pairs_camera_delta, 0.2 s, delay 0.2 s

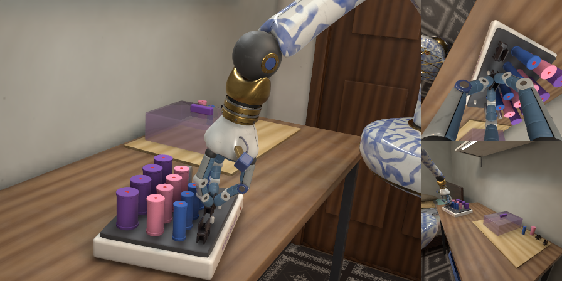R 8 97 806, -25 89 38, -90 -36 26, 12, tips 0 -5 145, 12 6 146, -21 11 146. Base. Camera 445, 6 -95 -31

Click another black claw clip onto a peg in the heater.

position x=+3 y=+2 z=+3 rotation rx=+0.0 ry=+0.2 rz=-0.8 grip=-12 thumb thumb_x=+0 thumb_y=+5 thumb_z=-3 index index_x=-11 index_y=-2 index_z=-5 middle middle_x=+13 middle_y=-5 middle_z=-5 | base forward=+0 left=+0 turn_left=+0.0
